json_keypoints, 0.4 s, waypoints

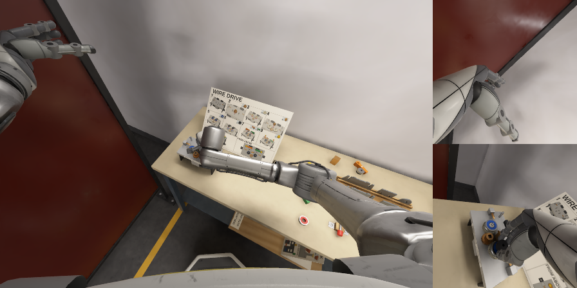R 611 33 126, -1 1 -100, 97 25 -1, 18, tips 15 31 134, 27 66 136, 7 66 135, -11 46 60. L 551 291 635, 83 -56 -10, -56 -82 -7, 104, tips 9 10 133, 25 -112 135, 6 -113 135, -11 -113 131. Base. Camera 131 -2 782, 62 -3 -78, -5 -100 0
{"right": {"points": [612.3, 32.3, 246.4, 593.0, 28.1, 126.5, 629.8, 37.8, 126.3], "thumb": [15.4, 31.4, 134.4], "index": [26.9, 65.6, 135.9], "middle": [6.8, 65.8, 135.1], "ring": [-10.8, 46.2, 60.1]}, "left": {"points": [452.2, 357.4, 646.8, 516.5, 239.8, 630.5, 586.1, 341.8, 639.1], "thumb": [8.8, 9.9, 133.1], "index": [24.9, -112.5, 134.8], "middle": [6.5, -112.5, 135.3], "ring": [-11.4, -113.3, 131.3]}, "base": [0.0, 0.0, 0.000]}

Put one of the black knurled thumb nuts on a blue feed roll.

{"right": {"points": [610.3, 32.9, 245.2, 601.2, 39.3, 125.2, 620.5, 26.2, 125.3], "thumb": [17.4, 52.3, 127.3], "index": [24.0, 53.1, 131.4], "middle": [6.7, 57.8, 131.8], "ring": [-10.8, 45.4, 60.7]}, "left": {"points": [452.4, 357.6, 646.8, 516.7, 240.0, 630.4, 586.3, 341.9, 639.0]}, "base": [-0.1, -0.1, 0.000]}
